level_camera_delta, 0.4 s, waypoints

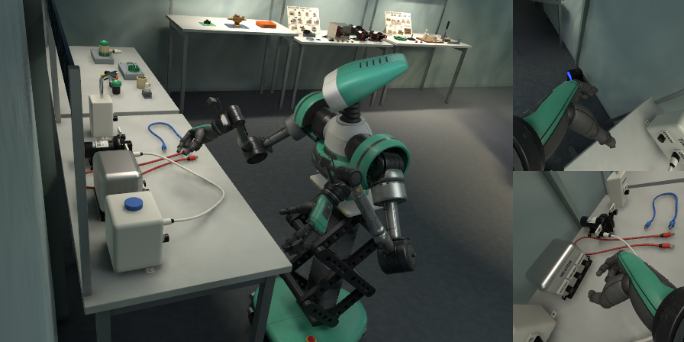R -164 728 1440, -49 61 -62, -61 26 75, 21, tips 15 22 124, 15 72 125, 7 44 74, -10 40 66, -22 39 60. L 170 691 982, -79 61 11, -7 -26 96, 96, tips 15 12 123, 21 -106 124, 4 -106 125, -13 -107 122, -28 -104 102. Base. Camera 918, 6 47 88, 99 -13 0

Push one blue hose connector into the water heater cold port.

R500500498500500500501t500500500i500500501m500500500r500500500l500500500 L500501498500500500500 B501439501
